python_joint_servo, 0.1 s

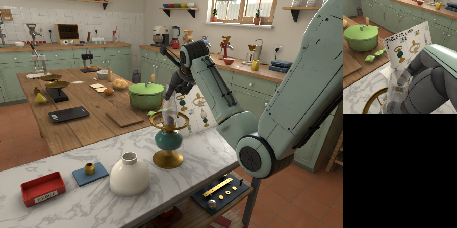R joints 3 10 118 -18 -85 63, 650 -63 325, 43 24 -87, 49 -87 0, 22, tips 20 28 149, 20 84 150, 8 52 90, -13 48 80. Torso joints 796. Camera -26 415 614, 74 -53 -41, -56 -82 4
arm.servo_j([0.044, 0.168, 2.067, -0.316, -1.489, 1.094])
arm.gripper.move(0.022)
arm.move_thumb(0.020, 0.028, 0.149)
arm.move_index(0.020, 0.084, 0.150)
arm.move_middle(0.008, 0.052, 0.090)
arm.move_ring(-0.013, 0.048, 0.080)
torso.move(0.796)

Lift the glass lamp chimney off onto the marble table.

arm.gripper.move(0.005)
arm.move_thumb(0.022, 0.047, 0.145)
arm.move_index(0.023, 0.065, 0.145)
arm.move_middle(0.008, 0.052, 0.086)
arm.move_ring(-0.013, 0.048, 0.076)
